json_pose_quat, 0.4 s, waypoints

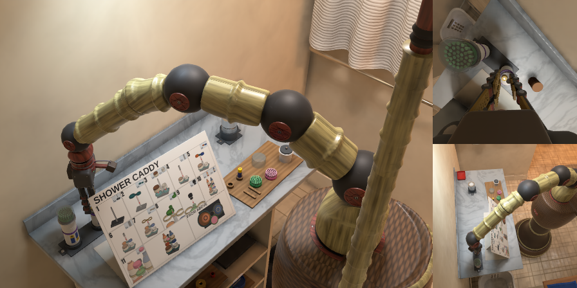R 772 111 109, -1 0 -100, 50 -87 0, 23. Base. Camera -72 898 1370, 35 -65 -68, -88 -48 1
{"arm": {"position": [0.772, 0.111, 0.109], "rotation": [0.000, 0.966, 0.257, -0.003], "gripper": 0.023}, "base": [0.000, 0.000, 0.000]}

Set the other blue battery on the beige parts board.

{"arm": {"position": [0.772, 0.111, 0.120], "rotation": [0.000, 0.966, 0.257, -0.002], "gripper": 0.024}}
